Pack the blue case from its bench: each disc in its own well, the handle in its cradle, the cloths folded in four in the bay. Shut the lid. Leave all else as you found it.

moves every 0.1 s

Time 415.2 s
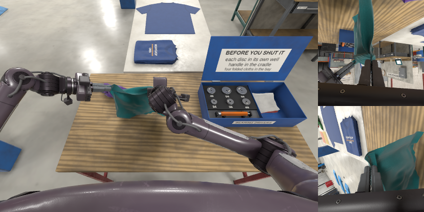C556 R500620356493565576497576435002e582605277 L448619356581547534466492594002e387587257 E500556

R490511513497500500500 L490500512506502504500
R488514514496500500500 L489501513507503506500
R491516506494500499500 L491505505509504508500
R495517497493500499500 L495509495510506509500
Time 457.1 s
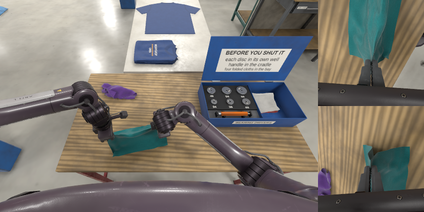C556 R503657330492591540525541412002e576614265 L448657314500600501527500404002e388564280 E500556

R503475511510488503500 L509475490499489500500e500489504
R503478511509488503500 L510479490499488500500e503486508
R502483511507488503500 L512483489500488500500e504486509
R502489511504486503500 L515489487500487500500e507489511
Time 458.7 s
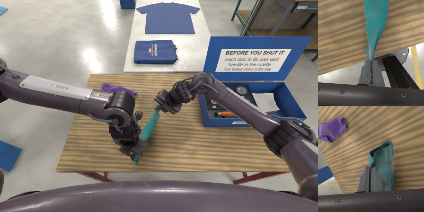C556 R499648346451585520578553468002e591593284 L478648294500600500592500462002e410551301 E500556

R491500502500484500500 L519499492500484500500e518502510
R489499501500484500500 L518499493500484500500e520498510
R489499501500485500500 L518499494500484500500e522494510
R489498501500485500500 L518499494500485500500e520498508
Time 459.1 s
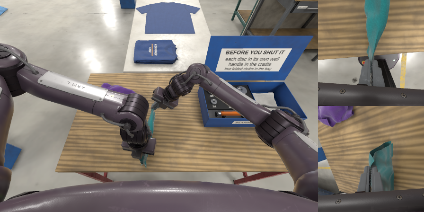C556 R494648348447585508584553488002e585590291 L486648292500600500599500486002e419550306 E500556

R490499500500486500500 L516500494500487500500e516502506
R492500499500490500500 L512500495500490500500e511503504
R495499499501493500500 L509499497500492500500
R497498499501496500500 L505499498
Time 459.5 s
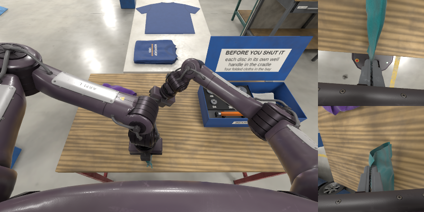C556 R491648348447585500585553500002e580587295 L491648290500600499600500500002e426551307 E500556

hold
hold
hold
hold
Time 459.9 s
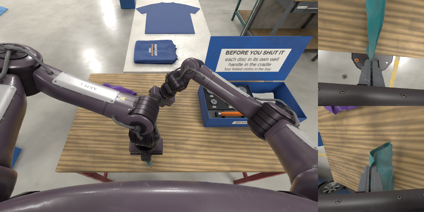C556 R491648348447585500585553500002e579587295 L491648290500600499600500500002e426551308 E500556

L499500499
R499500498
L499500499
hold
R500499499
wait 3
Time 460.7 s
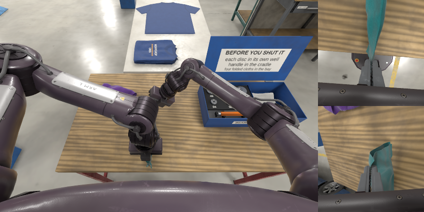C556 R490648348447585500585553500002e579587295 L491648290500600499600500500002e425551307 E500556

R505505499 L505505499
R510511499 L510510499
R514514499 L514514498
R516514499500500499500 L516515498
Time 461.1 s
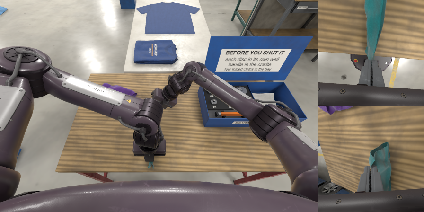C556 R494652348447585500585553500002e581588294 L495652290500600499600500500002e430554308 E500556

R516514499500500494500 L516514499
R516512499500500490500 L516512499
R517512499500500487500 L517513499
R519514499500500485500 L518514499
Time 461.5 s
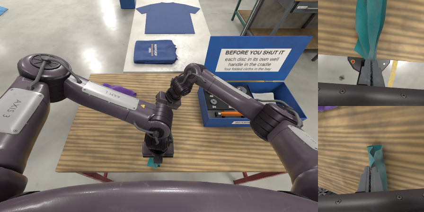C556 R502659348458591500591542500002e581587295 L502659290500600499600500500002e438559309 E500556

R519515498500500486500 L518514499
R519514499501500489500 L518514499
R518514499501500496500 L518515499
R518516498500500501500 L518516498
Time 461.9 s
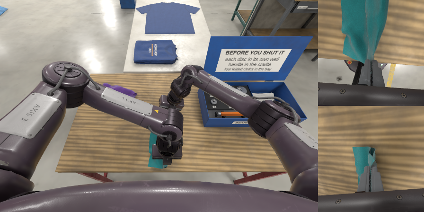C556 R510665348472596500596528500002e580586295 L510665290500600499600500500002e447564308 E500556

R518517498500500503500 L518517499
R517517499500500503500 L517517499
R517518499500500503500 L517517499
R516516499500500504500 L516517499
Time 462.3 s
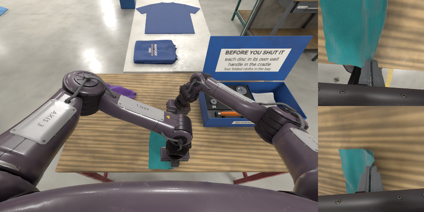C556 R518674348468595500595532500002e584588292 L518673290500600499600500500002e455570306 E500556

R516515498 L515515498
R514513498 L514513498
R513512498 L513512498
R513511496 L513511496
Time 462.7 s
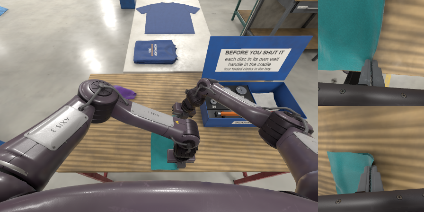C556 R525680348466594500594534500002e587589290 L525680290500600499600500500002e462574303 E500556

R510508491 L510508492
R507504487 L506504488
R504501485 L503502486e501512494
R501499484 L502500484e499512495
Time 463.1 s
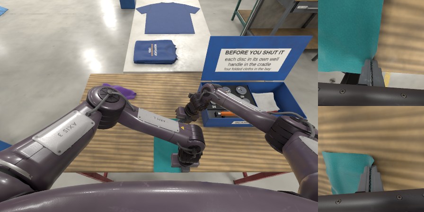C556 R528683343466594500594534500002e591591286 L528682286500600499600500500002e465578300 E500556

R500499485 L500500484
R501499486 L501499486
R500499492 L501499492
R500499497
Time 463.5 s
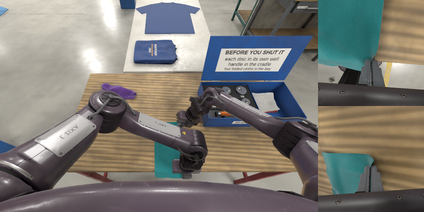C556 R529682338466594500594534500002e595591283 L529682281500600500600500500002e466580300 E500556

hold
L498500499
hold
hold
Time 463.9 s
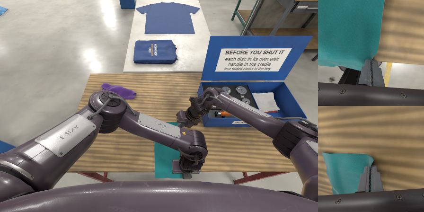C556 R529682338466594500594534500002e595591283 L529682281500600499600500500002e466580299 E500556

hold
L499499498
hold
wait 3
R499499499500500500522 L499500499501500500522
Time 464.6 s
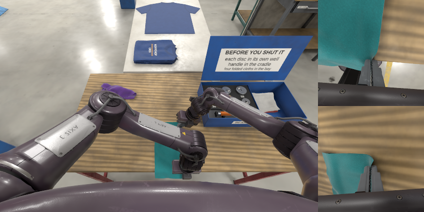C556 R529682338466594500594534500002e595591283 L529682280500600499600500500002e466580299 E500556

hold
L499499499
hold
hold
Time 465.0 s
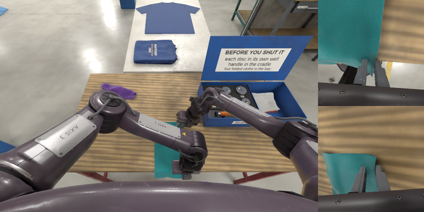C556 R529682338465594500594535500024e595591283 L529682280500600500600500500021e466580299 E500556

hold
hold
hold
hold
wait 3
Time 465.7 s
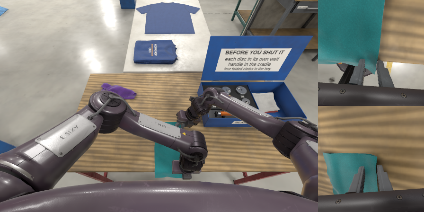C556 R529682338466594500594534500024e595591283 L529682281500600500600500500024e466580299 E500556

R505499499 L505499500
R511498499 L510498500
R514496498 L512497499
R513494498 L511495498500499500500
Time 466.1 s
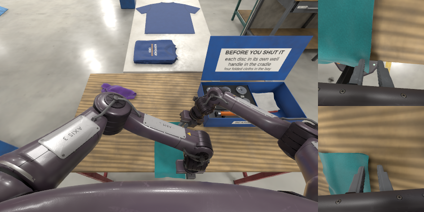C556 R534681338466594500594534500024e598590282 L533681281500600500600500500024e469580298 E500556

R510489497501504500500 L506488498500495500500
R507483494501509500520 L501481499500491499520
R505479489500512500500 L494476501501488499500
R502477487500514501500 L488475503501486498500
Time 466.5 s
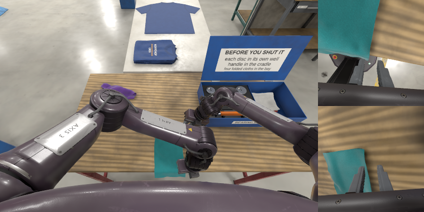C556 R537674335466594505593535487027e605588277 L533673281501600501599499515024e467578300 E500556

R499483486500515501500 L481481506503486496500
R496489486501514502500 L476488509505486494500
R493491486502513503500 L472492511506486492500
R492492484501513502500 L470493511507487492500
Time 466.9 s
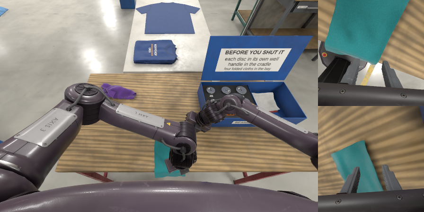C556 R536669329465592514587538468044e611587269 L522668286510599510593487536044e452577304 E500556

R492492483501514502500 L469493511507487493500
R493493482502514503500 L469493512506486493500
R494493482502514503500 L469493512506486493500
R493493483501513502500 L470493512507487493500e457492496
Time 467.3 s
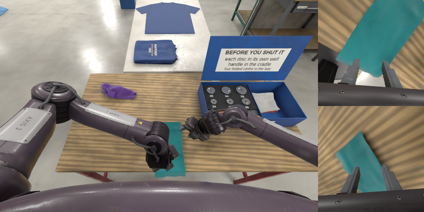C556 R533666322466591524576542451044e616586261 L509665291517596522581473552044e433575304 E500556

R492493483501513502500 L469493512507487492500e457488493
R492493484502514503500 L469493512506487492500e456489489
R493493484502513503500 L470493511506488493500e458489487
R494493484501512502500 L472493510506488494500
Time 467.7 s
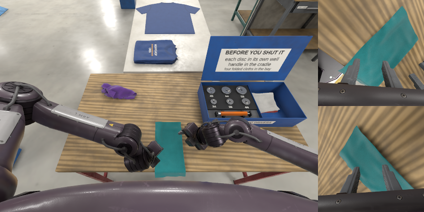C556 R531663315468589533563546437044e619586255 L496662297522591535566459563044e414571300 E500556

R495495487501509501500 L478494509505490495500
R496497491501506501500 L484496506503494496500
R498498495500503501500 L492498503501497498500
R500499498500501500500
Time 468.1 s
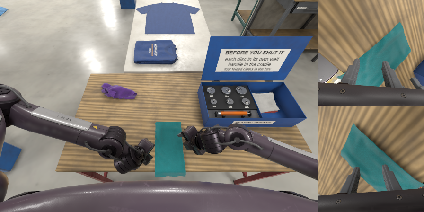C556 R529662312470588536557547433044e620586253 L491660300523588540558454567044e405567296 E500556

hold
hold
hold
R499499499
L499500498
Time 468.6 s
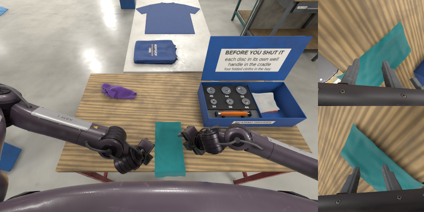C556 R529662312470588536557547433044e619586253 L491660300523589540558454567044e405567296 E500556

L500500498
L500500498
hold
hold
B497497500
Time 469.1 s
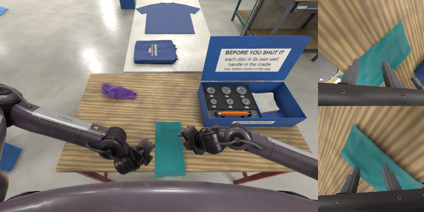C556 R529662312470588536557547433044e619586253 L491661299523589540558454567044e405567296 E500556

B488489500
L500499498501500500500 B476479500
B468471500
B466470500
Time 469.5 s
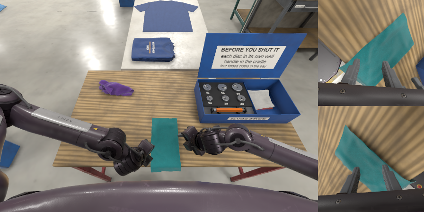C556 R530662311470589536557546433044e622585251 L492661298524588541558454567044e407567294 E500556

B471475500
B482484500
hold
hold
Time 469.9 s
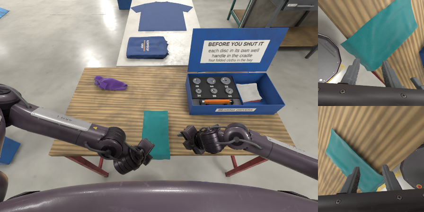C556 R528662314469588536557548433044e616587257 L489660301523588542559454567044e402567299 E500556

hold
L500500499
hold
hold
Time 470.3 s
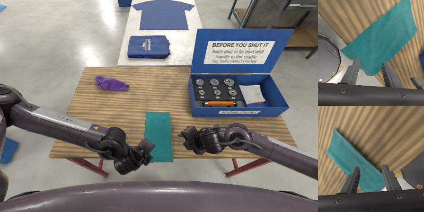C556 R530662312470588536557547433044e620586252 L491661299523588541558454567044e406567295 E500556

hold
hold
hold
hold
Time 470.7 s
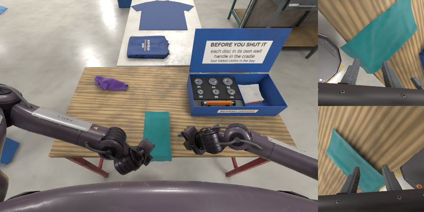C556 R529662312470588536557547433044e619586253 L491661300523588541558454567044e405567296 E500556

R497501495502502501500 L499501497502499498500
R495502491505503503500 L500502494504497496500
R493503487507505504500 L499503493506495495500e510489510
R491503485508507506500 L498504493508494493500e525485519
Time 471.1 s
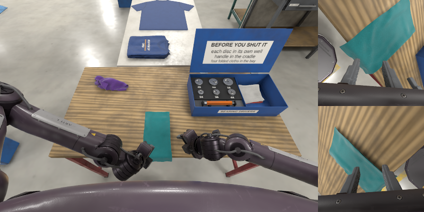C556 R527663309468585542552553433044e621586249 L491662298526585546553448567044e407565298 E500556

R491503487508506506500 L500505494507495493500e513503507
R494503490507505504500e497508485 L498504497506496494500e490529485
R493502491506505503500e495511485 L495503497506495495500e483539475
R492502490506505503500e493512486 L493502497506495496500e489538475
